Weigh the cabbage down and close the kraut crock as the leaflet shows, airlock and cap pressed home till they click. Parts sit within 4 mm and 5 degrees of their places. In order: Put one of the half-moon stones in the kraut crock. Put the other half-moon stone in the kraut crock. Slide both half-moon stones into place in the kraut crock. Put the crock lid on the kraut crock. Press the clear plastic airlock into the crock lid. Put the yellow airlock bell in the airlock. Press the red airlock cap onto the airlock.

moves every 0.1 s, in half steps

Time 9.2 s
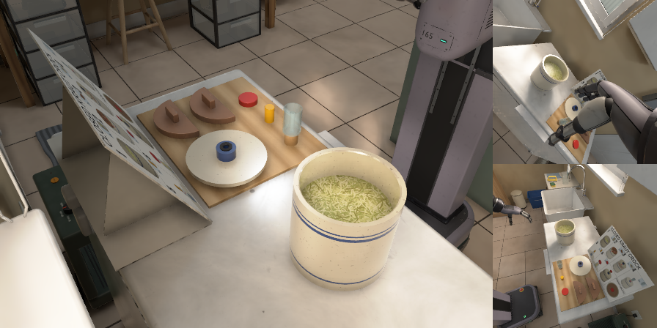C543 R577579440500600500424500435081t513490603i518589604m503590605r489590602e573563522

hold
B502503499
B509509496
B517518491
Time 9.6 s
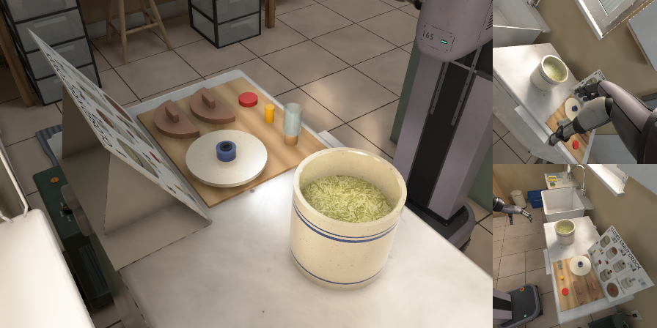C543 R576578438500600500423500436081t513490603i518589604m503590605r489590602e572563520

R499502490 B525526487
B532534484
R500502494 B538539481
B542543479
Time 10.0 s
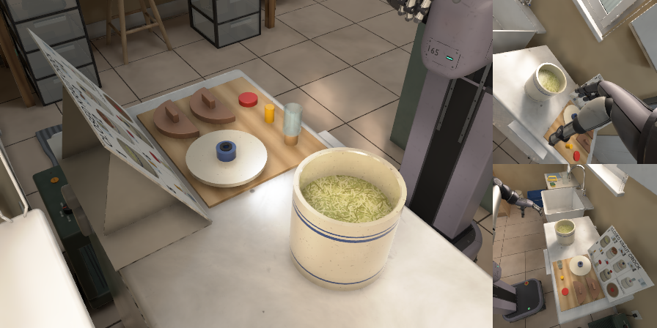C543 R569578419500600500420500440081t513490603i518589604m503590605r489590602e570563504

B544545478
B545546478
B543544478
B540541480
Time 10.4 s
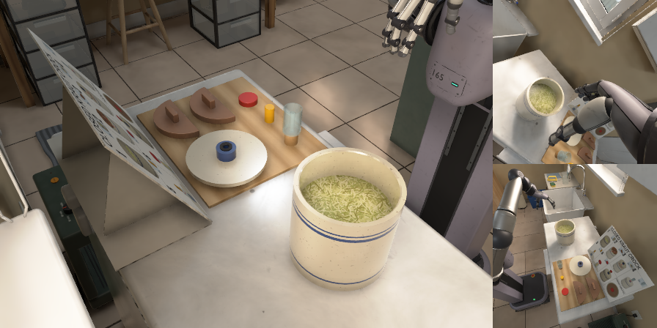C543 R559579396500600500416500446081t513490603i518589604m503590605r489590602e566563481

B535536482
B528530485
B521522489
B513514494
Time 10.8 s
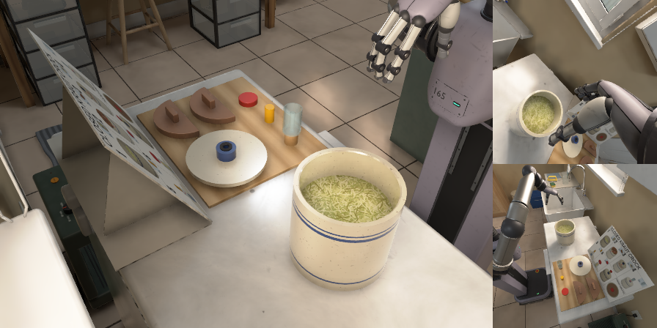C543 R552579382500600500414500449081t513490603i518589604m503590605r489590602e562563466

hold
hold
hold
hold
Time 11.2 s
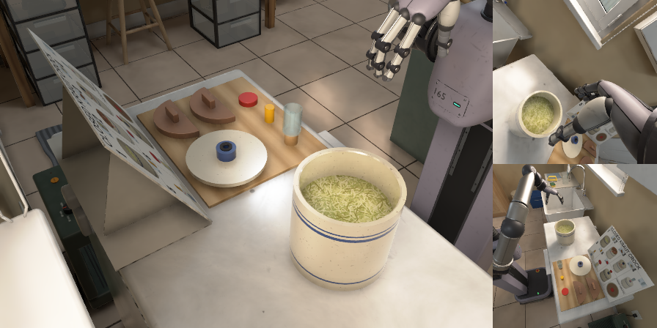C543 R552578383500600500414500449081t513490603i518589604m503590605r489590602e562563464

hold
hold
hold
hold
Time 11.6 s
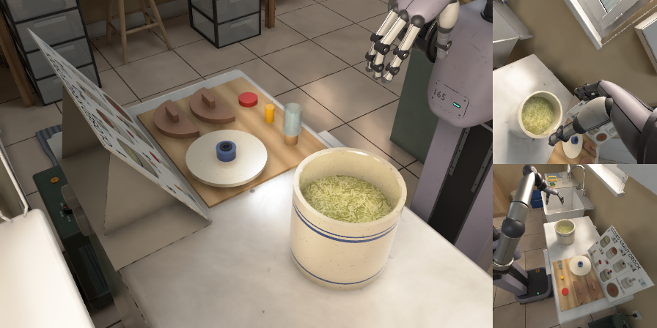C543 R552579382500600500414500449081t513490603i518589604m503590605r489590602e562563464

hold
Ri501500500r500491501
Rm501500500r500464495
Ri502500500m502500500r502446473
Rr502455456
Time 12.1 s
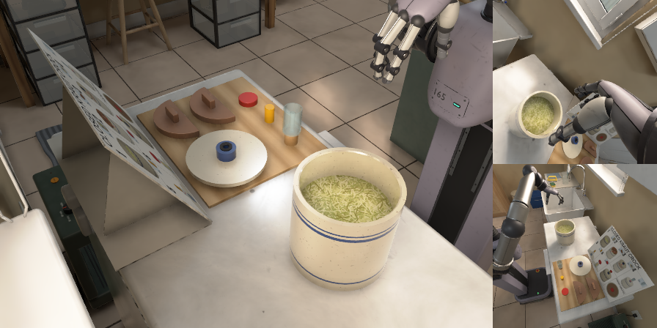C543 R552579382500600500414500449081t513490603i519589604m504590605r489555597e562563464

Rr502479462
Rr501496480
Rr500499494
Rr500500495
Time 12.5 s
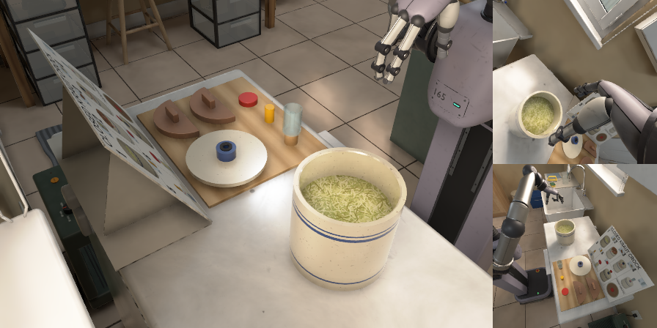C543 R552579382500600500414500449081t513489603i520589604m505590605r492533559e562563464

R497500499
R488500496494504500500
R468500492487510500500
R441502488477518499500
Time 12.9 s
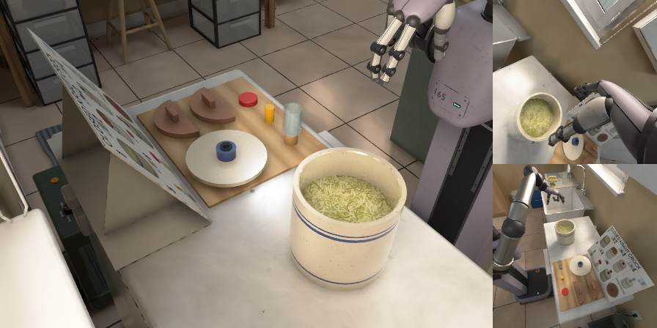C543 R550579381500600497413498451081t513489603i520589604m505590605r491534555e561564465

R413506486468524498500
R387510484457530497500e444526527
R360516485448534496500e431536533
R339524490440538497500e425544539
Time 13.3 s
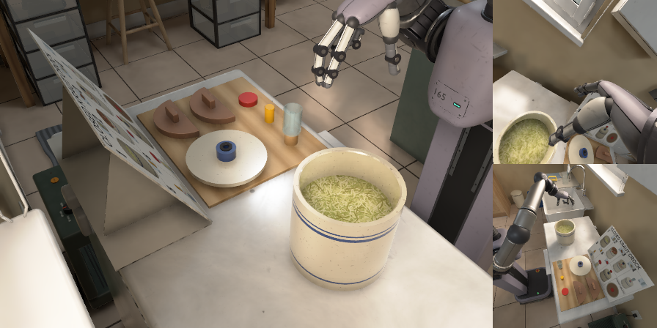C543 R531580378499596473406490468081t513489603i520589604m505590605r491534555e552568469

R322536497435540494500e421552549
R311552509430540493500e418564558
R308570525426538493500e417576567
R314594542425532489500
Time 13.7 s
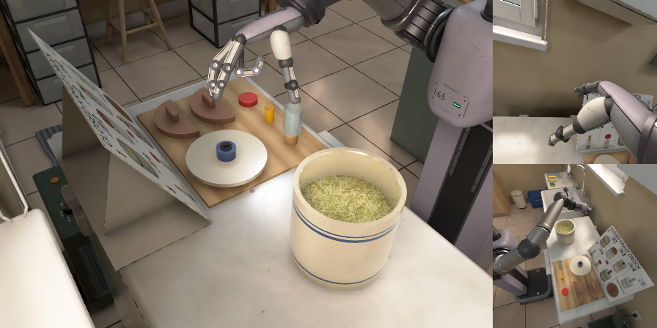C543 R498588378492578438401487497081t513489603i520589604m505590605r491534555e538578478

R330618558426524486500
R352638576429516483500e441602597
R384632584438504491500e460590597
R418596584454490507500e479568589
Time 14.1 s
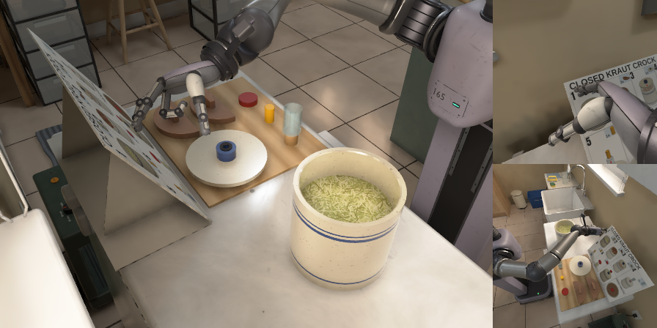C543 R469609389488545412401498512081t513489603i520589604m505590605r491534555e527595494

R450544571475478527500e494538571
R473504557495470544500e503512554
R488488548513466553500e509492541
R497494549526464553500e510488537
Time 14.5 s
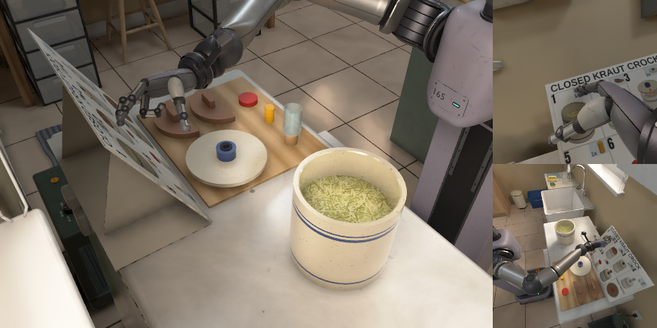C543 R462614401494536407403477497081t513489603i520589604m505590605r491534555e527599505

R501512554536464547500
R502534565547466539500e513484534
R500554576555468533500e512486532
R495570588563474524500e512488530
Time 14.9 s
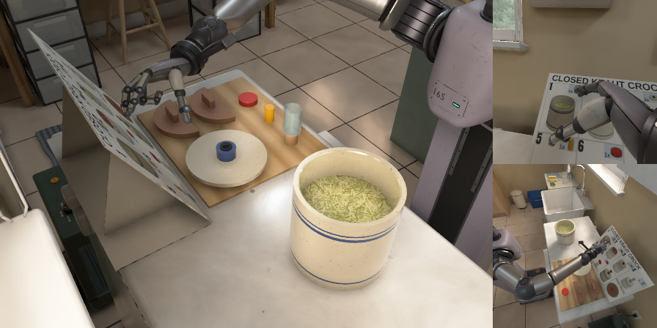C543 R462619412501558419415457468081t513489603i520589604m505590605r491534555e529597512

R488578599564482517500e511490528
R483580609567488512500e513490527
R482578618566494508500e513492527
R479572623564500504500e513494525
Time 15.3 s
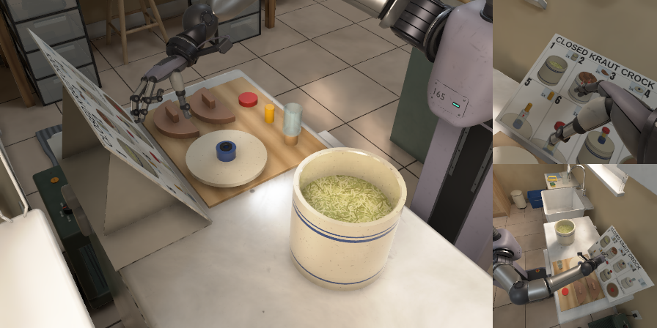C543 R460635432502585448422468446081t513489603i520589604m505590605r491534555e531595517

R479564623561504501500e511494522
R480554618557508500500e510494518
R482544611551510500500e510496518
R486536597542510499500e507500515
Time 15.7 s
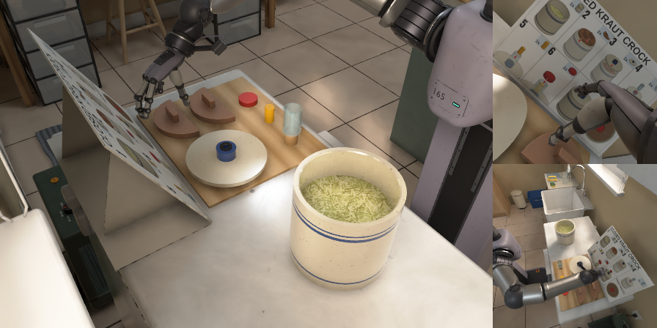C543 R456646454500598480420488441081t513489603i520589604m505590605r491534555e533595521

R489524582535510499500e506498511
R492518566527508499500e504498507
R494510546519506500500e504498505
R498504526511504501500e501500504
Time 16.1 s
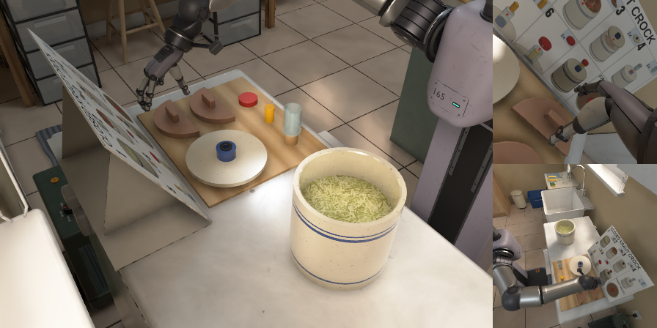C543 R454650468500600498417499444081t513489603i520589604m505590605r491534555e534594522

R501500510
hold
hold
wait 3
R503496497
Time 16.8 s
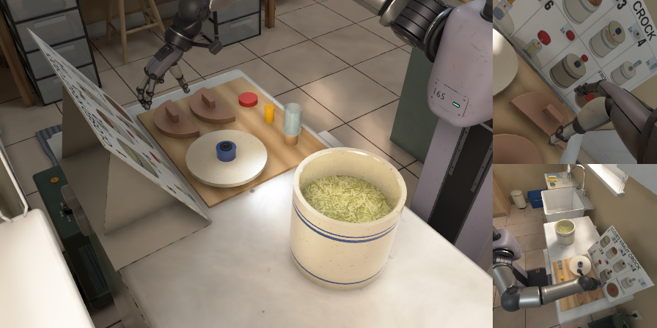C543 R454650469500600499417500445081t513489603i520589604m505590605r491534555e535594523

hold
hold
hold
R504514499t500502501i500496501m500498500
R504532499500502500500t500510501i500486501m500489500
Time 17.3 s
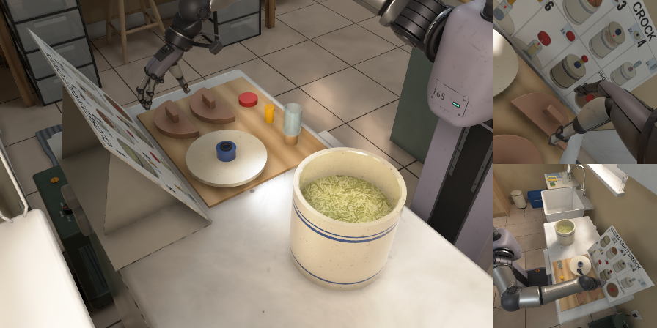C543 R454651469500600499417500445081t513490603i520588605m505589605r491534555e535594523

R504548499t500511501i500486501m500488500
R504552499t500513501i500488500m500488500
R504546499t500511500i500490500m500488500
R504536499t500512500i500489500m500488500
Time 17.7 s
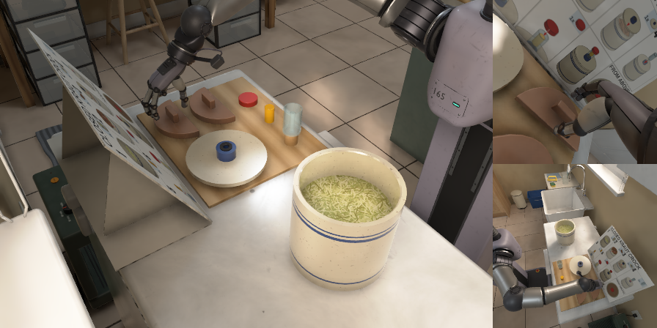C543 R454660469500600500416500445057t513504605i520572606m505575605r491534555e533596522

R502520499t500512500i500489500m500488500
Rt500511500i500495500m500489500
Rt500509500i500494500m500495500
Rt500503500i500494500m500495500
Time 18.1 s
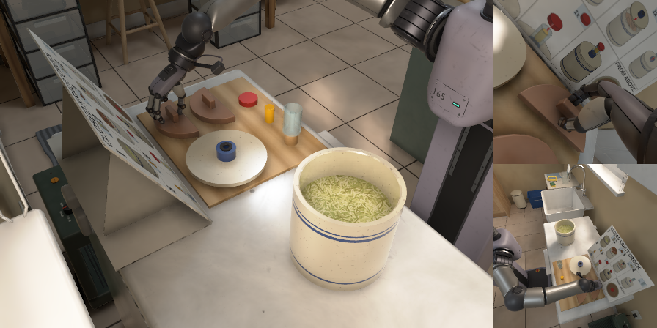C543 R454662469500600499416500445033t513516605i520562606m505561605r491534555e533597522

Rt500504500i500494500m500495500
Rt500505500i500494500m500495500
Ri500494500m500495500
Rt500506500i500494500m500495500
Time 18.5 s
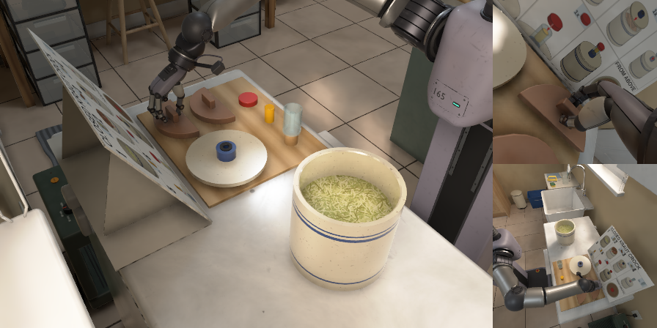C543 R454662469500600500416500446022t513521605i520554606m505556605r491534555e533597522

Rt500506500i500494500m500495500
Rt500506500i500494500m500495500
Rt500501500i500493500m500495500
Rt500501499i500493499m500494499
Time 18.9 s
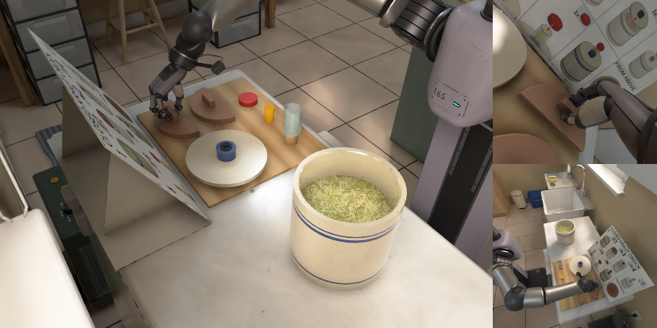C543 R455662469500600499416500446013t513524605i520548606m505550606r491534555e533597522

Ri500498499m500494500
Rm500495500
Rt500504499i499497499m500501500
Rt500510498i499494498m500498498
Rt501516496i498491497m500495497r500500497
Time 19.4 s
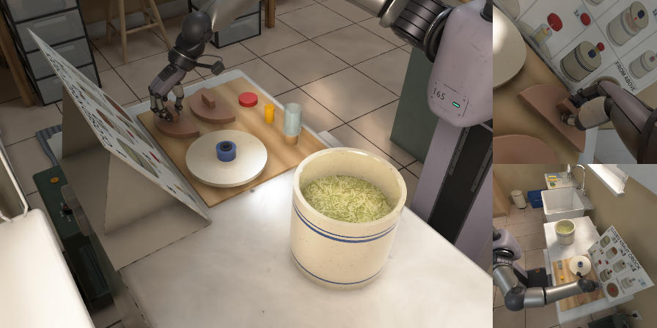C543 R454662469500600499416500446011t513523605i520546606m505547605r491534555e533597522

R502500499t501518494i498490496m499493496
Ri497490496
Rr500500498
Ri497490496r500500498
Rt502517495r500500498
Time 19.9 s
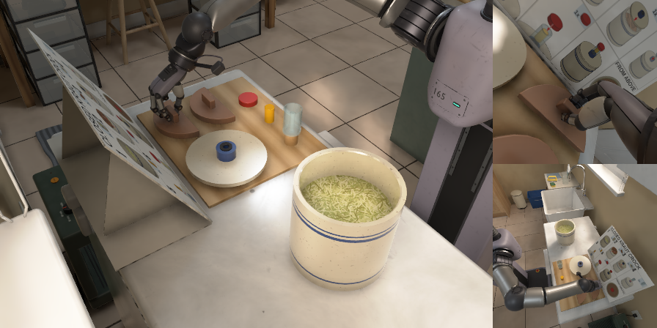C543 R454662469500600499416500446009t512524604i520546606m504546605r491534551e533597522

hold
R502496499r500501498
R502476499
R503450497
R508414491r500501498
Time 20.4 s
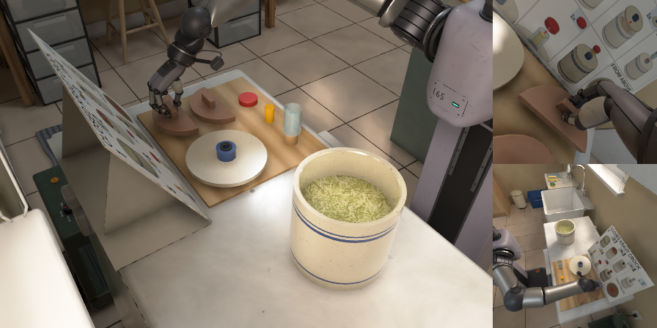C543 R454660469500600499416500446009t512524604i520546606m504546605r491535549e534596522

R517390482e516466503
R531382467e518458498
R545388450e520452491
R559408430502498499500e520450483
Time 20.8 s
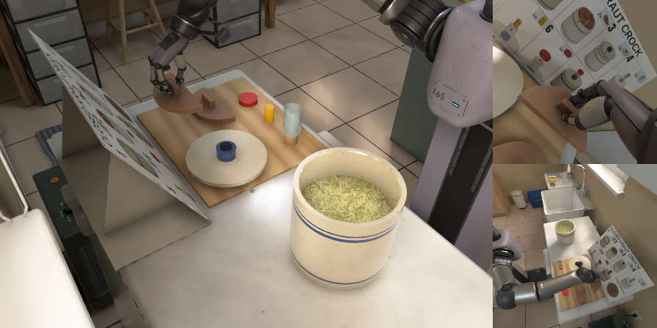C543 R458641464500600499416500446009t512524604i520546606m504546605r491536547e537589522

R571430414e520450477
R578446405e517452469
R581454402500498500500
R583458401
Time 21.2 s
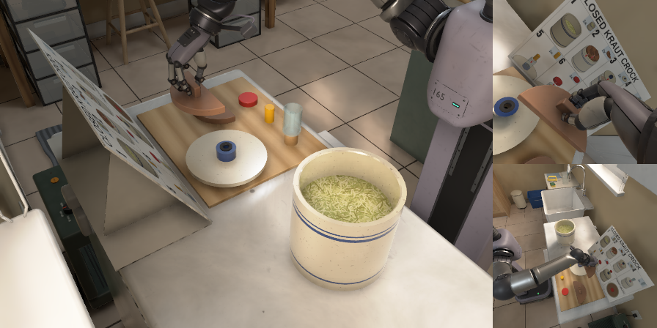C543 R473630446500600500417500445009t512524604i520546606m504546605r491536547e540580517

R585458400500498500500
R585458400500498500500
R583458401e520460445
R583458401500498500500
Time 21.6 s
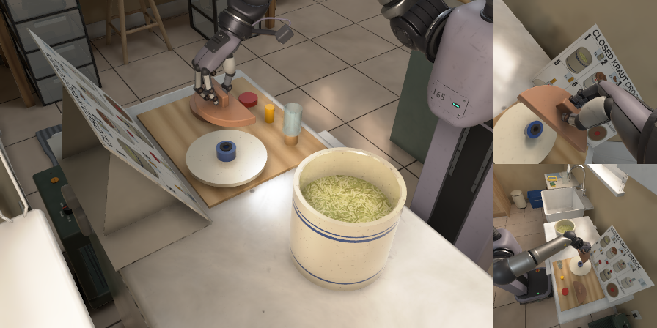C543 R487623428500600500417500444009t512524604i520546606m504546605r491536547e544571507

R583462401500496500500
R583464401
R585466399
R587472398e526478426
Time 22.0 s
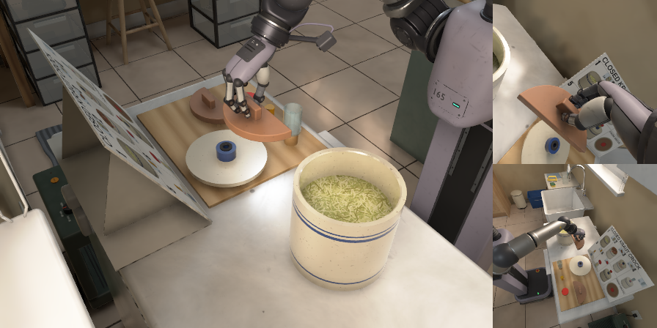C543 R501617410500600501418500442009t512524604i520546606m504546605r491536547e549565495

R587478398498498501500
R587486398
R585490399500498500500
R585494399500498500500
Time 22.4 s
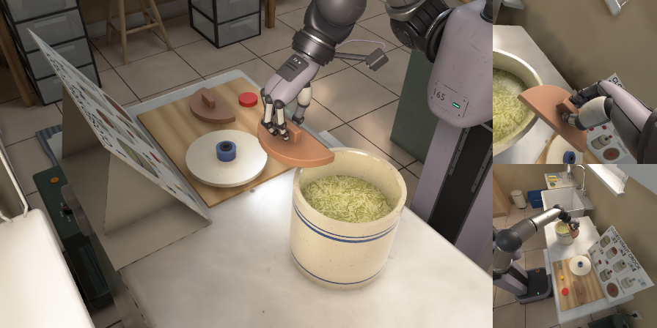C543 R516615392500600500419500442009t512524604i520546606m504546605r491536547e554562481

R582496404e530504419
R573500415500498500500
R561504429
R545514450
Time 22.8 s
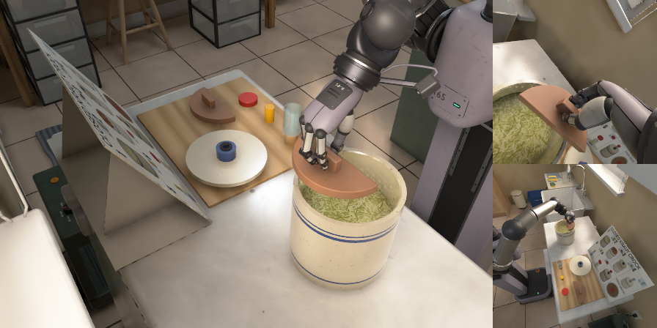C543 R528616377500600501419500441009t512524604i520546606m504546605r491536547e559563467

R529520467498498501500
R514518485
hold
hold
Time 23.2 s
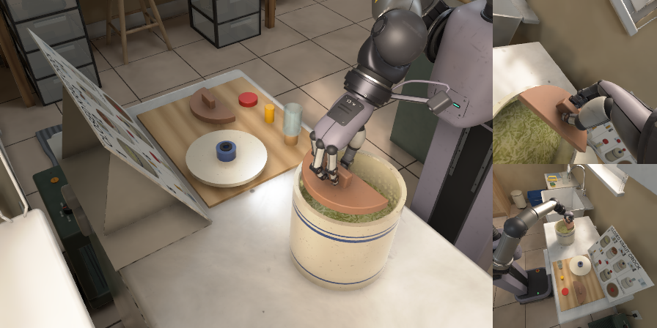C543 R530619374500600500420500440009t512524604i520546606m504546605r491536547e561564463

hold
R503496501
Rt501517495r500501499
hold
hold
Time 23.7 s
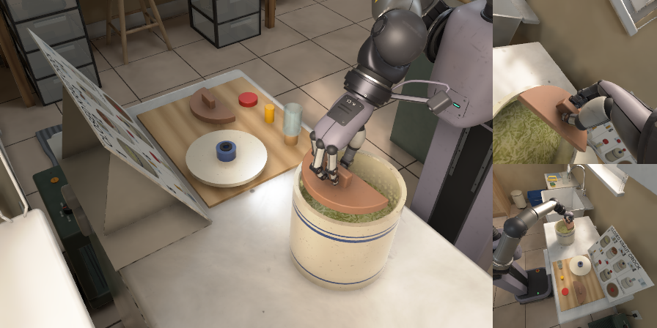C543 R530619374500600500420500440009t512524605i520546606m504546605r491536547e561564463

R503496503
hold
hold
hold
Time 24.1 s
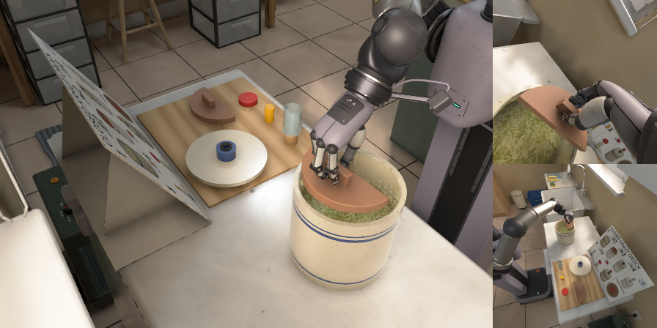C543 R531619375500600500420500440009t512524605i520546606m504546605r491537546e561564463

R500504500500504500500
R500512500500508500500
R502524499500508500500
R503532501500506500500
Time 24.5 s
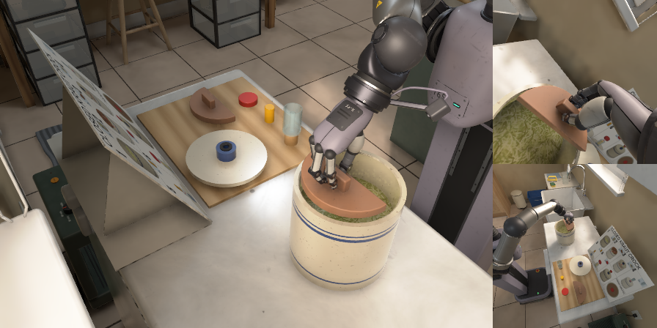C543 R530621375500600500418500443009t511524605i520546606m504546605r491537546e562564462

R503538501
R500540500
R500544500e492510490
R502542499
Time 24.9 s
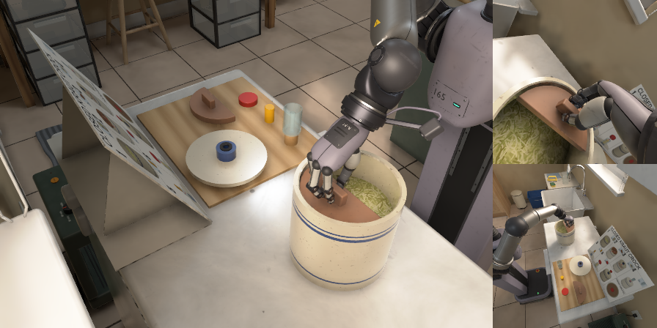C543 R530630374500600500417500444009t511524605i520546606m504547605r491537546e561565461

R502538499
R503532501
R503524501
R503518501
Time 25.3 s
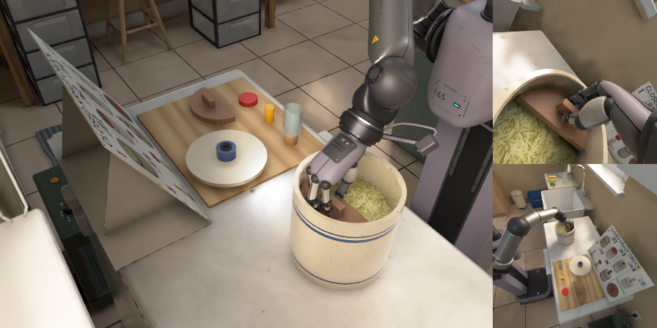C543 R530636374500600500417500444009t511524605i520546606m504546605r491537546e561567459

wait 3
R500502500t501509498i499495499m500496499
Rt499500500i500499500m500499500
Rt500499500i500502500m500502500
Rt500498500i500504500m500503500
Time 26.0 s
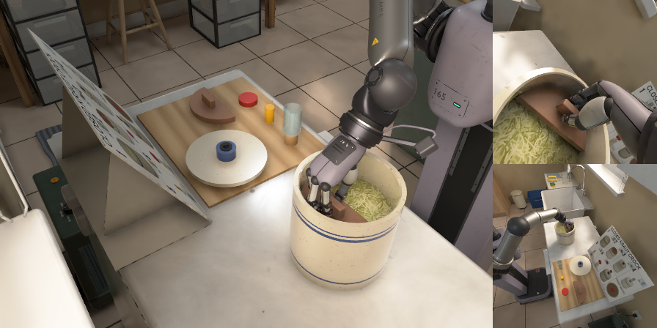C543 R530636374500600500417500444011t511523605i520546606m504547605r491537546e561567458

Rt500497500i500504500m500504500
Rt500497500i500503500
Rt500496500m500504500
Ri500503500
Rt501496500m500505500
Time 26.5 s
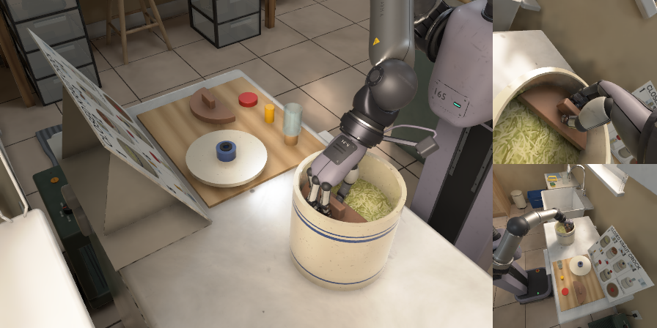C543 R531636375500600500417500444015t511521604i520549606m504549605r491537546e561567458

hold
hold
Rt500497500m499505500
Rm499506500
hold
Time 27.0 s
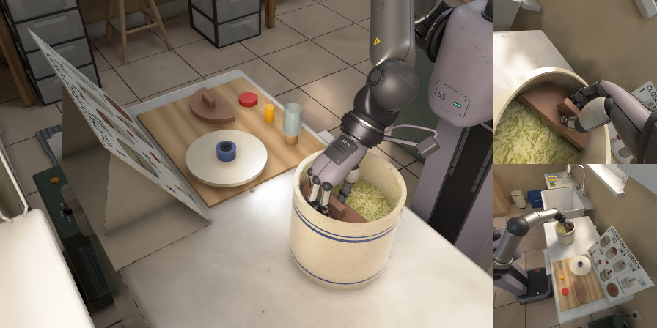C543 R531637375500600500417500444019t511519604i519550605m504549604r491537546e561567458

Rt501501500m501504501r500497509
Rt502508499i500497499m501500500r500497508
R495488497t502514497i500494498m501497499r500499505
R497466497t502517496i499493497m500495498r500501498
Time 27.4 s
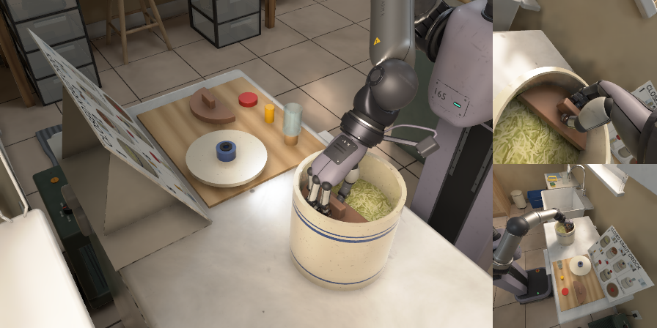C543 R531636375500600500417500444012t513524604i520548605m505548604r491534554e561567459

R495438504502506499500t501511497i499496498m500497499r500500498
R487412519500516500500t500508498i499496499r500500498
R479418545500530500500t500503500i500498500m500498500e511474534
R465444574500548500500t500499500i500499500m500499500r500500501e516472537
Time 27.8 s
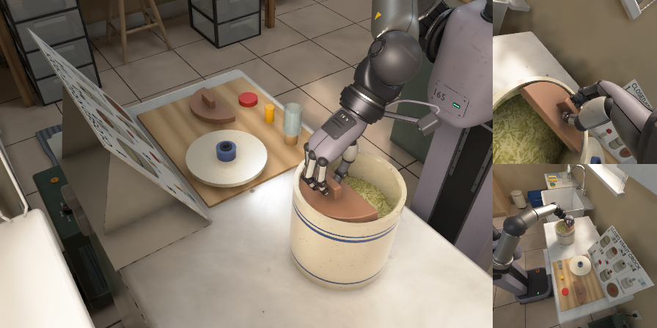C543 R528625377500600500413500451011t513525604i520549605m505548604r491534551e563564462

R455474593500564500500t500498500i500501500m500501500e519474534
R451492600500572500500t500497499i500502499m500503499e521478527
R451500600500574500500t500495500i500509500m500509500r500500502
R452504598502574499500t500497501i500509501m500509501r500500502
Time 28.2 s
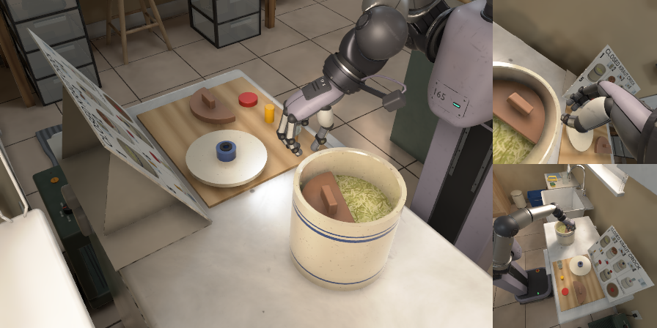C543 R520621394500600499400500490016t513522603i520551604m505551604r491534553e566559468

R451506596502572499500i500508501m500508501r500500502
R453510593502572499500t500499501r500500502
R453514593501572502500e496500501
R454516591501574502500e489504499
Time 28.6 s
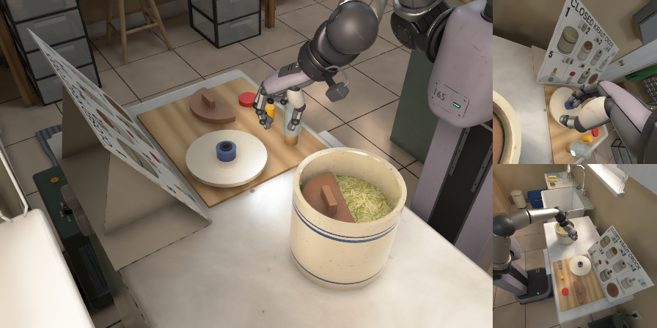C543 R511623411500600499406501534026t513520605i520559605m505559605r491534555e568558469

R456520590503574501500e482508497
R455522588502572499500
R457524586502572499500
R457522586500572500500
